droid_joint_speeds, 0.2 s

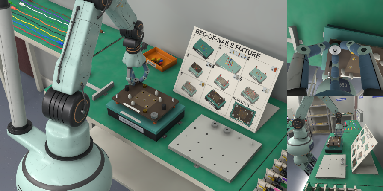R joints -13 24 114 -3 34 125, 420 104 910, 1 0 -100, -33 -94 0, 29, tips 0 -23 146, 19 10 147, -19 11 147. Torso joints 281. Base. Camera -673 -949 2081, 56 52 -64, 65 -76 -5

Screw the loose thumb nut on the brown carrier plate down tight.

[-0.01, 0.00, 0.00, -0.02, 0.01, -2.23, 0.80, 0.000, 0.000, 0.000, 0.005, 0.003, 0.001, 0.000, 0.000, 0.000, 0.000, 0.000, 0.000, 0.00]
